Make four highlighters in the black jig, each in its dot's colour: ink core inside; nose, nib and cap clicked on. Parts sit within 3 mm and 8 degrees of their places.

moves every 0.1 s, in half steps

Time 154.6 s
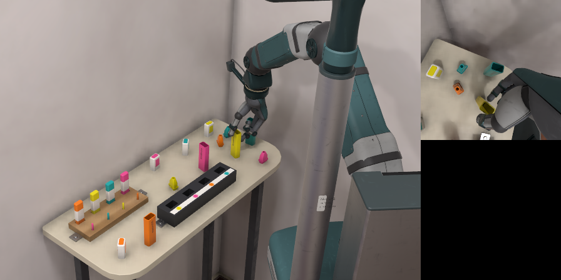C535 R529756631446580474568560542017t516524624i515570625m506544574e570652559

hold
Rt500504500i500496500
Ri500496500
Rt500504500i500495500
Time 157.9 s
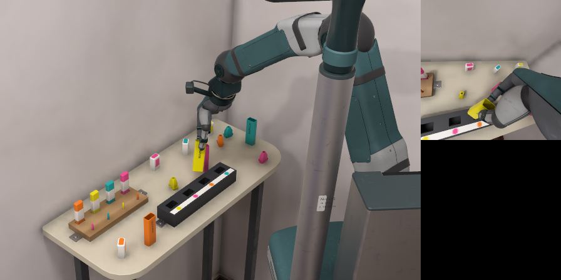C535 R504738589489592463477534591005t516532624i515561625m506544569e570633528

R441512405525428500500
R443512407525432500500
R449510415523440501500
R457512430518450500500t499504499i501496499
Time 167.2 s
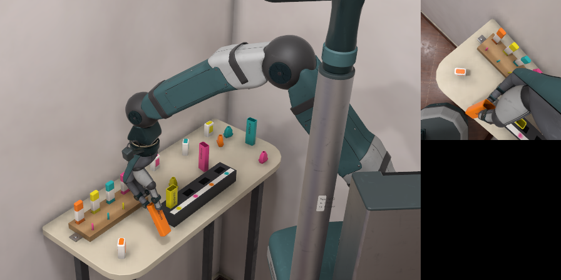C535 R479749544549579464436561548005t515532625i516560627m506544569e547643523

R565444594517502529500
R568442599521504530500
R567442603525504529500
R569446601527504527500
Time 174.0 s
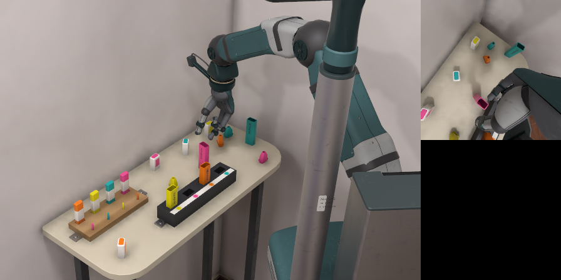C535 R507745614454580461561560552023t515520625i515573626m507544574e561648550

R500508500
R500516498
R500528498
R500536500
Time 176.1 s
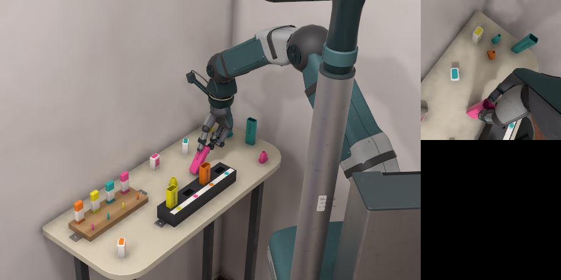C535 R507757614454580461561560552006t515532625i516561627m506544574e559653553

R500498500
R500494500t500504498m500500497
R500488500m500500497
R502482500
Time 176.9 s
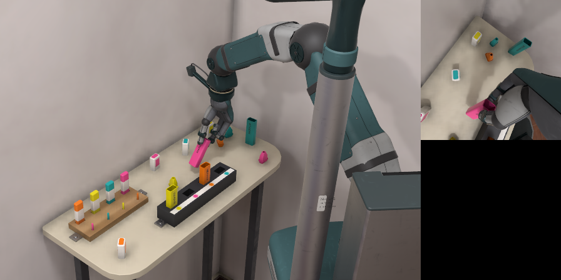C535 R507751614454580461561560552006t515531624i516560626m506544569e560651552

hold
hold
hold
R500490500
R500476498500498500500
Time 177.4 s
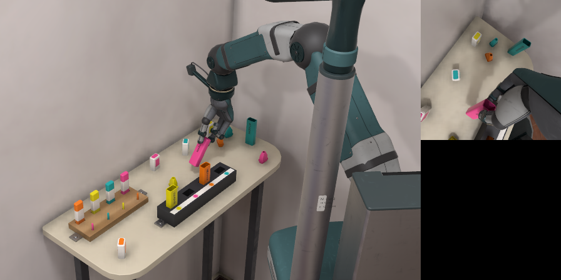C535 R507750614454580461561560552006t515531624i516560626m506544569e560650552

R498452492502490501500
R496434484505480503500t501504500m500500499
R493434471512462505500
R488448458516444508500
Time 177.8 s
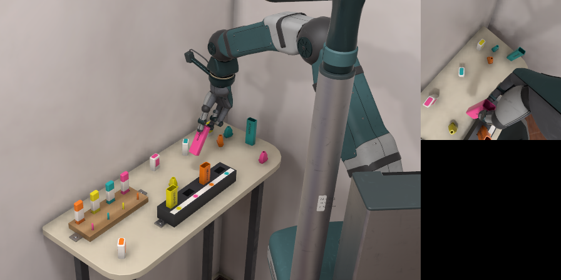C535 R507738611458581458550559563006t515531624i516560626m506544569e563644545

R484468450520434508500
R483482446522432507500
R483490444524432507500
R482490443526432504500
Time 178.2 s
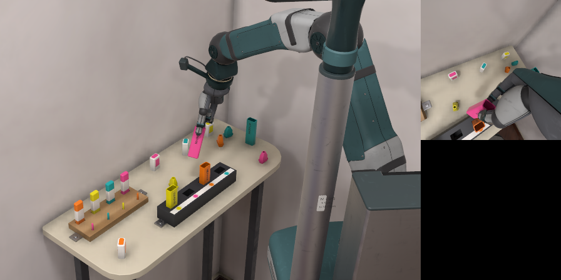C535 R504734601474585455514550586006t515531625i516560626m506544568e567637535

R482490443527430502500
R482490443529430501500
R481490439529430501500
R481490439531434499500
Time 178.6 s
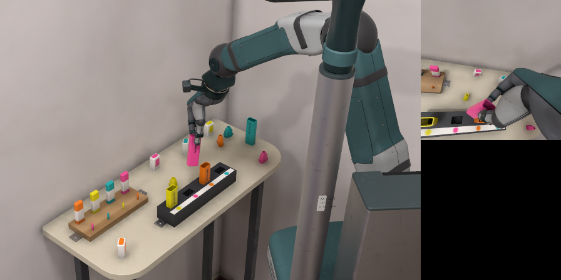C535 R501732588497595468461528588006t516531625i516560626m506544568e571631525

R483498444529438499500
R486510450527446500500
R488528460522458499500
R491544469515470501500
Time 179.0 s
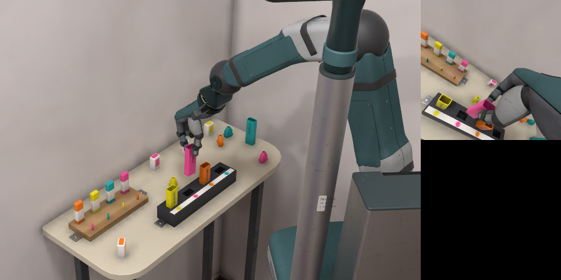C535 R499734579507599489429512569006t516531625i516560626m506544568e574629519

R494552483508484500500
R498550490
R499536496500498500500
R500520498
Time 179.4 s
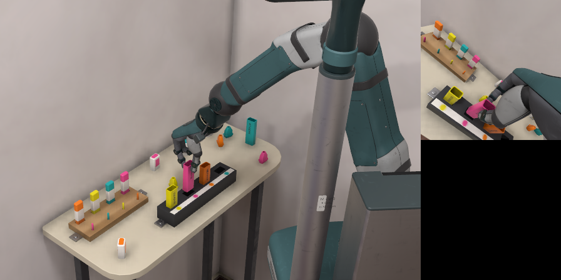C535 R498744576508599493424510564006t516531625i516560626m506544568e570631522

hold
hold
hold
R499502502497500497500
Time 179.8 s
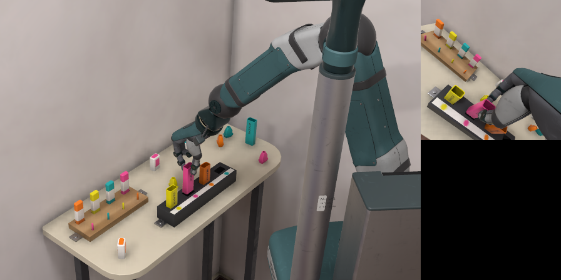C535 R498745576508599493424510564006t516531625i516560626m506544568e569631522

R497506503496498493500
R497508505497498495500
R499508504
R501508504
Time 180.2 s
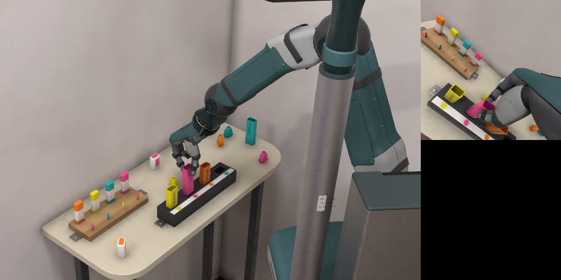C535 R497747577511599491424514563006t516531625i516560626m506544568e567632524

R501510504500502500500
R500514502
R502516500
R502520500
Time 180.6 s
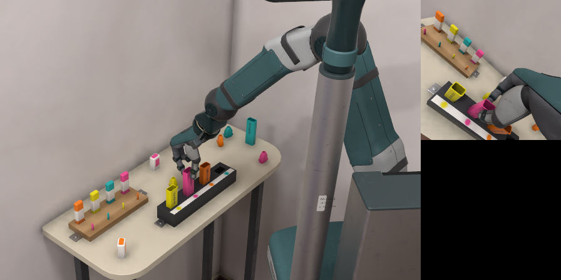C535 R498750577511599491424514563006t516531625i516560626m506544568e566633525

R502522500
R500520500
R500516500
R500508500
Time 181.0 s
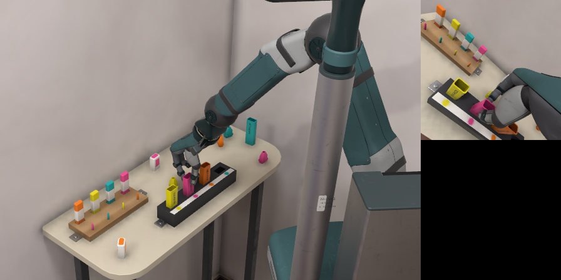C535 R498754577511599491424514563006t516531625i516560626m506544568e564635527

R500504500
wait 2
Rt501503499i500498499
Rt500501500i500499500
Rt500499500i500501500
Rt500497500i500503500
Rt500495500i500505500
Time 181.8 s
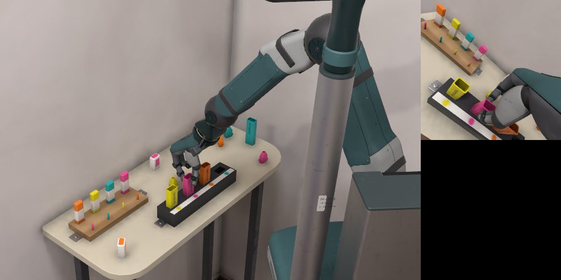C535 R498754577511599491424514563009t515529625i516562626m506544568e563635527

Rt500493500i499508500m500500502
Rt500496500m500499503
Rm500499504
Ri500501500
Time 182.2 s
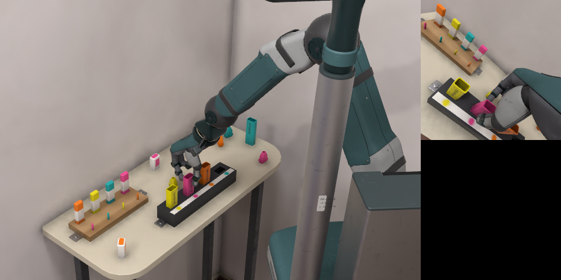C535 R498754577511599491424514563017t515524625i515569626m507543571e563635527

Rm500500502
Rm500501502
hold
R500498500
R500488502
R503478503501498498500t500495500i500505500
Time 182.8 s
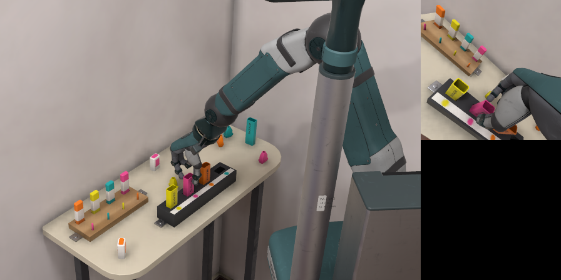C535 R498753578511599491424514563018t515524625i515569626m507544574e564635527

R510466514504490493500t500494500i500506500
R515460529507480488500
R526470549511468479500
R536484567514456474500
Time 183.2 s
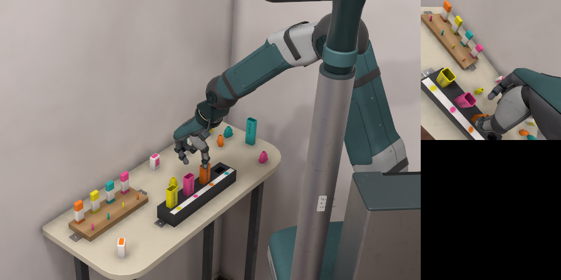C535 R503746586523597501415520549026t515519625i515575626m507544574e567633526

R540492575514450472500
R543494576514448470500
R545494576512448471500
R547494577510448473500
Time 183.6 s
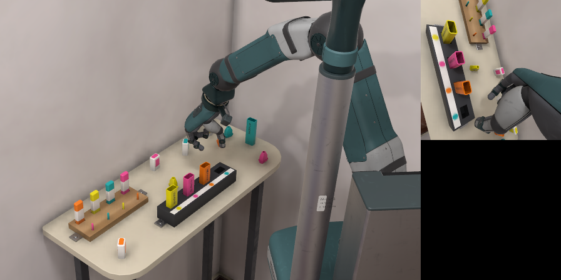C535 R512744602539589522408536517026t515518625i515575626m507544574e566636533

R547494577508446473500
R549494577506444474500
R549494577504446474500
R549494577503446477500
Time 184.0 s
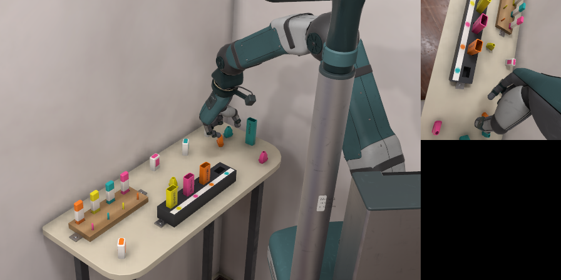C535 R522743619543580542417553483026t515518625i515575626m507544574e566640541

R551494576503444477500
R551494576501444479500
R551494576500446482500
R548494573498448482500
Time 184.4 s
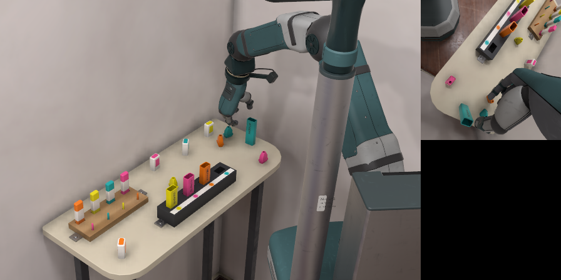C535 R532741636534574558439564453026t515518625i515575626m507544574e567645550

R541494562499454486500
R534496549498464490500
R524506533499476494500
R515514519499486496500
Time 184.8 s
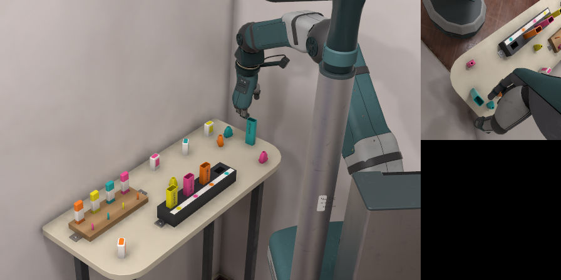C535 R538742645524573564457567439026t515518625i515575626m507544574e569650556

R508516508
R503512503
R500508500
hold
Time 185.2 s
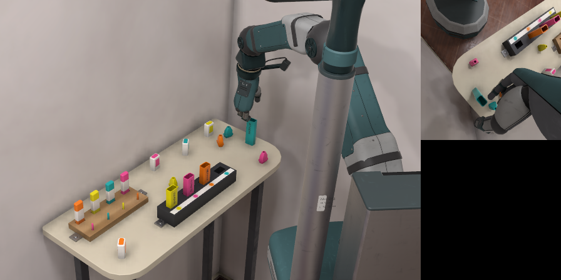C535 R539744646524573564458567439026t515518625i515575626m507544574e569651557

hold
R500500500
R500502500
R500508500
R500518500
R500530500
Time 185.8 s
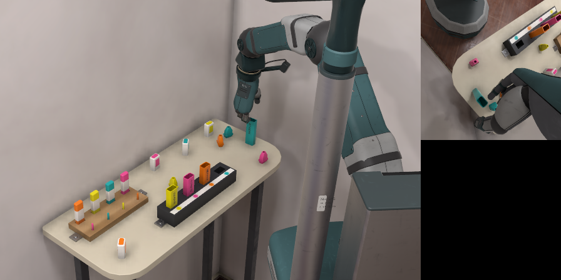C535 R538745646524573564458567439026t515518625i515575626m507544574e569652558

R500538500
R502540500
R500536500t500503500i500498500
R500528500t500507499i500495499m500500499
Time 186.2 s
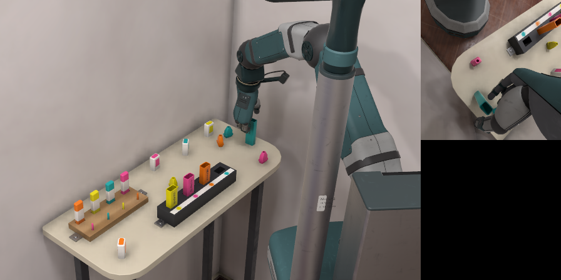C535 R539754646524573564458567439026t515519625i515575626m507544574e568655560

R500516500t500502500i500499500m499500500
R500508500t500501500i500499500
Rt500499500m500500501
hold
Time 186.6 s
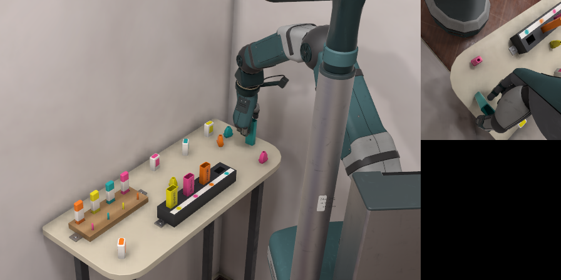C535 R539756646524573564458567439021t515522624i515573626m506544574e567656561

Rt500505500i500495500
hold
Ri500495500
Rt500504500i500495500
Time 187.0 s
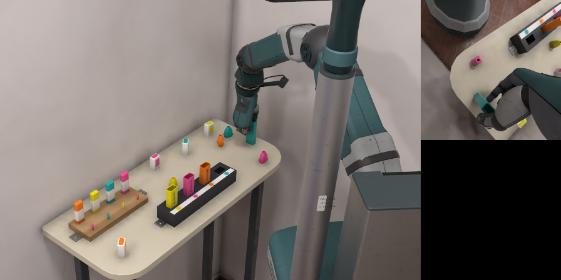C535 R538756646524573564458567439014t515526624i516568626m506544574e567656561

Rt500504500i500494500
Rt500505500i500494500
Rt500504500i500494500
Rt500504500i501494500
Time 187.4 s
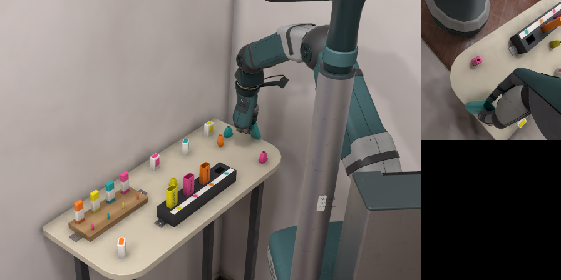C535 R538756646524573564458567439007t515531625i515562626m506544575e567656561

Rt500501499i500497499
Rt500504499i500495498m500500498
Ri500496498m500500497
R500494500t500506499i501495499m500500497
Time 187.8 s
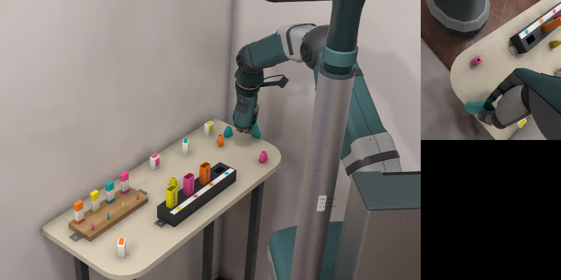C535 R539756646524573564458567439006t515531625i516560625m506544572e567656561

R500488500m500500497
R500482500
R502478500m500500497
R502480500
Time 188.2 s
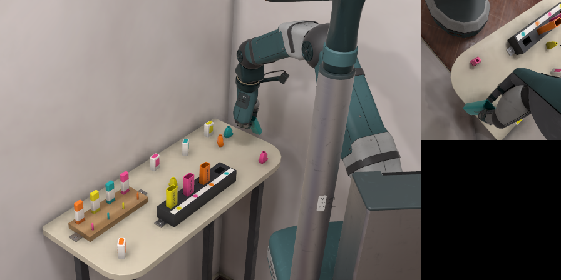C535 R539752646524573564458567439006t515532624i516561626m506544569e568654560

R500484500
hold
hold
hold
R499498494500504502500
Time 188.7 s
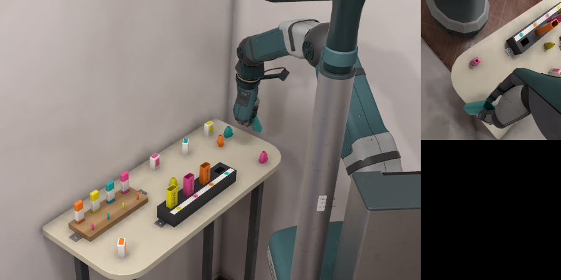C535 R538751646524573564458567439006t515532624i516561626m507544568e568654559

R493496487501514504500
R483494471504530507500
R475492456505546513500
R471488447504556518500
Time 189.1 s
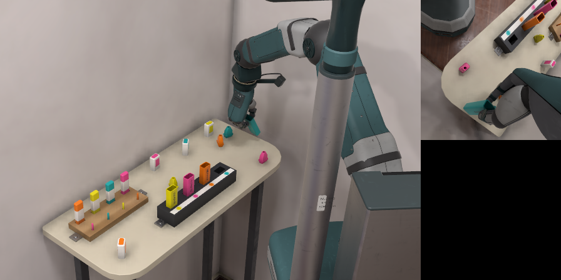C535 R536750642530573561446566448006t515532624i516561626m507544568e567650555

R468486444503560520500
R468486442501562522500
R468486442500562525500
R470486441500562525500
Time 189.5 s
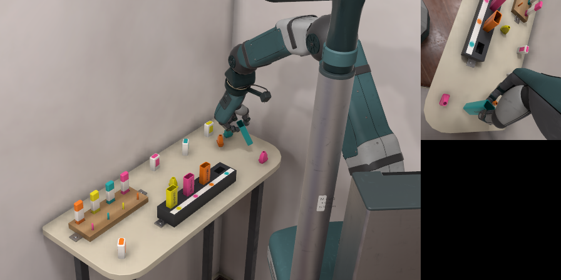C535 R530747629543578545420556480006t515532624i516561626m507544568e568643547

R470486441498562527500
R470486441496562528500
R470486443495562530500
R472486443493562530500
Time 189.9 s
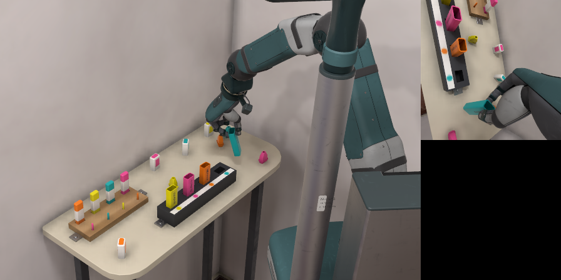C535 R524745616542587524410538520006t515532624i516561626m507544568e569638539

R475486444493558530500
R478488452494550528500
R483492461493540524500
R487498472493528516500
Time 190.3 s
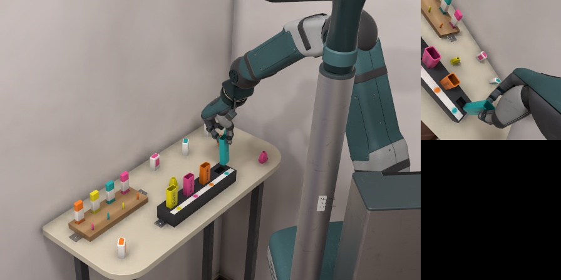C535 R518742604526596504420520556006t515532624i516561626m507544568e572633531

R492506483496516509500
R496512491497508505500t501504499
R497514497
R500508498
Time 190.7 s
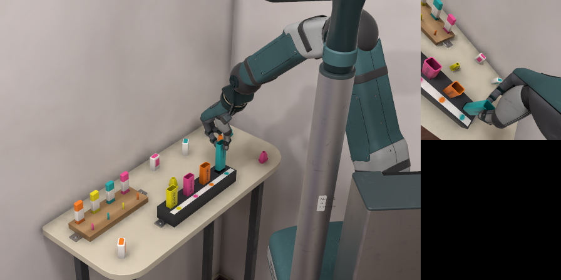C535 R517744601522598500424518562006t515532625i516560626m507544568e572633531

R500502500
hold
R500500500
hold
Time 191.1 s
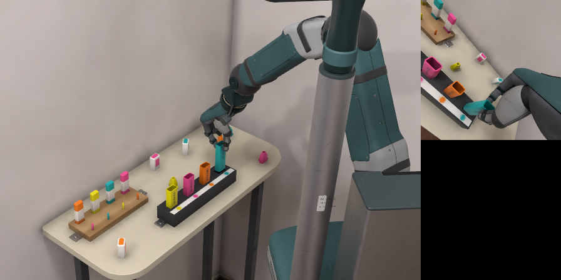C535 R517745601522597500424518562006t515531625i516560626m507544568e572633531

R500502502502500501500
R499504504
R499506504
R499508504
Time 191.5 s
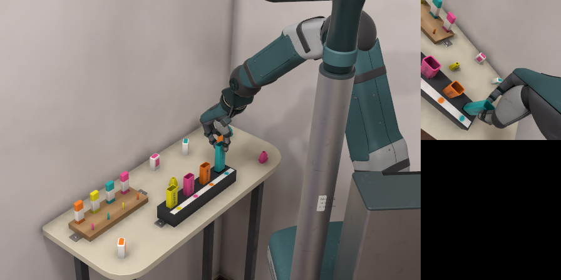C535 R517746602522598501423516562006t515531625i516560626m507544568e571634532

R501510504
R501510504
R500514502
R500516500
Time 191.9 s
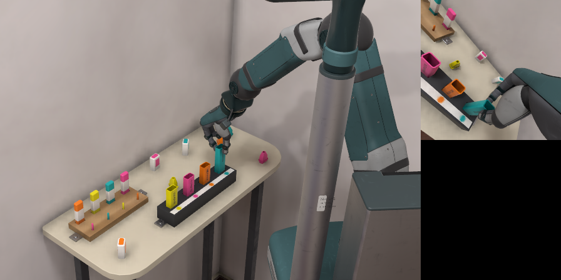C535 R517749603522598501423517562006t515531624i516560626m507544568e570635533

R500520498
R501522498
R501520498
R500516500
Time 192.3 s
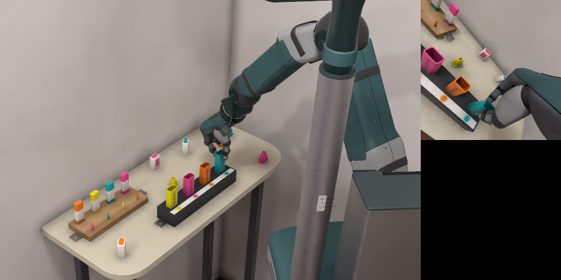C535 R517753602522598501423516562006t515531624i516560626m507544568e569636535

R500510500
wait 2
R500502500t501504499i500497499
Rt500501500i500499500
Rt500499500i500501500
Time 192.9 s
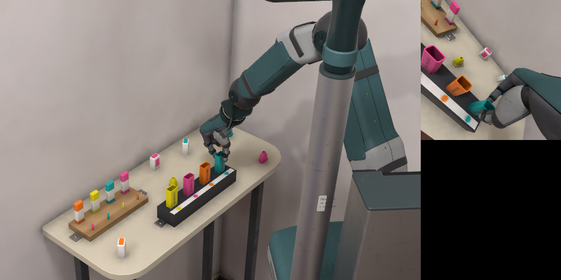C535 R517754602522598501423516562007t515531625i516561626m507544568e568636536

Rt500497500i500503500
Rt500495500i500505500
Rt500492500i499509500m500500502
Rt500496500i500507500m500499504
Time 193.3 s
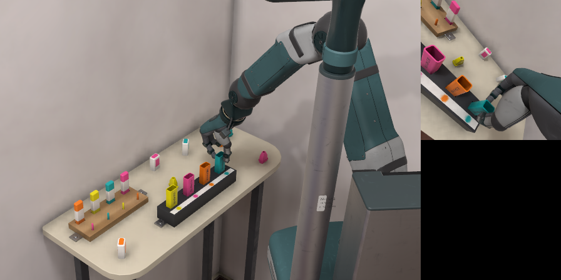C535 R517754602522598501423516562016t515524625i515567626m507544570e568637536

Ri500504500
Rm500500503
Rm500500502
Ri500499500
hold
R500498500
R500488498
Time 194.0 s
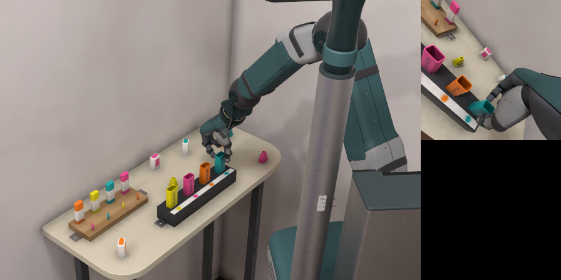C535 R517754602522598501423516562017t515524625i516569626m507543574e568636536

R495474497
R477456491500498502500
R453446482499498506500t500502499i500497499
R419462470498500511500t500506499i500493499
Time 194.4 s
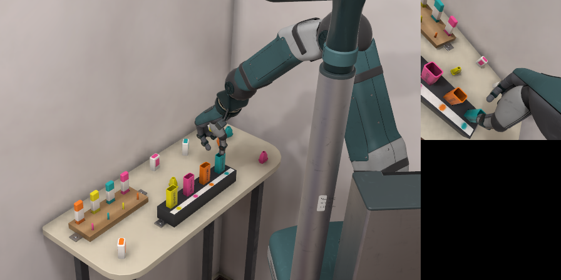C535 R512745600520598501423515561016t515525624i516568626m507543574e570634532

R392486460497500515500t500501500i500499500
R376502455497498515500t500504499i500496499
R374506454496500517500t500500501i500502500
R374508452494502518500
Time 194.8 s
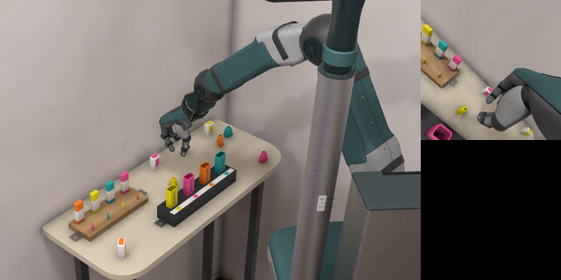C535 R490744593511599499421509561010t515528624i516564625m507543574e561637531

R378508453494502518500i499502501
R391506458495502515500i499501500
R411506463495502514500
R438512473496502511500
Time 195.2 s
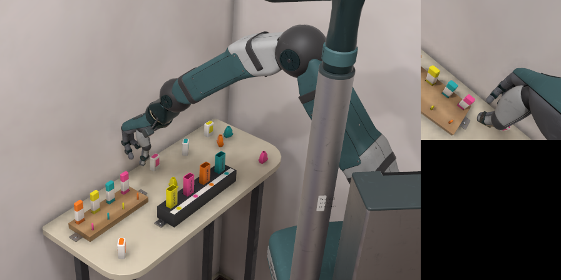C535 R464746584498600495421502562012t515528625i515566625m507543574e550643531

R461518484
R482518492
R493516496500500502500
hold
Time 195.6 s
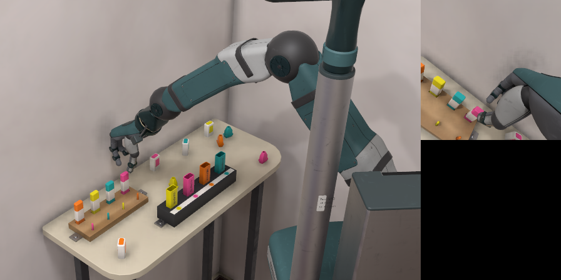C535 R458749582496600494421500562012t515528625i515566625m507543574e547646532

hold
hold
R500506500
R500514500
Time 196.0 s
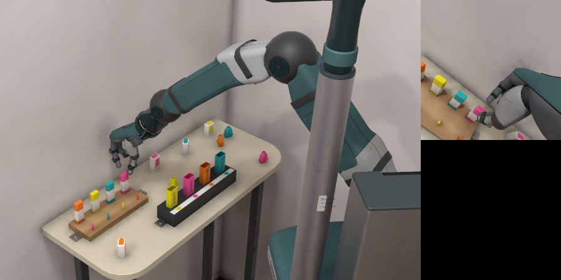C535 R458751582495600494421500562012t515528625i515566625m507543574e546647532

R500524500
R500528500t500503499i500497500
R500524500t500506499m500500499
R500516500t500503499m500500501
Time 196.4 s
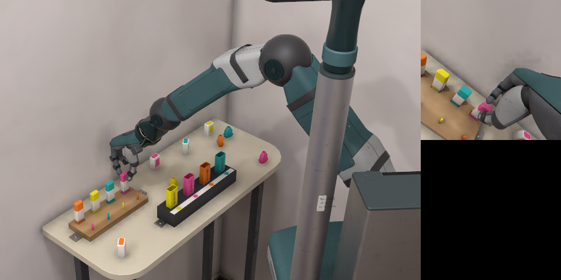C535 R458755582495600494421500562009t515530624i515564625m507543574e544649533

Rt500503499i500498499m499500500
Rt500499500i500501500m500500501
Rt500502500i500497500m500500499
Ri500498501m500500501
Rt499503500i500496500
